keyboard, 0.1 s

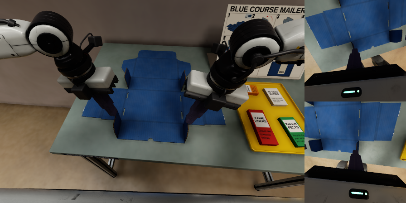R 118 385 216, -17 98 2, 97 17 -19, 0. L -129 386 243, 19 98 0, 97 -19 -18, 0. Base. Head 2 54. Camera 497, 0 81 59, 100 0 0

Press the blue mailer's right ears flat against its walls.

R> a1 f3 e8 z40 L> d12 w8 i2 e8 z40
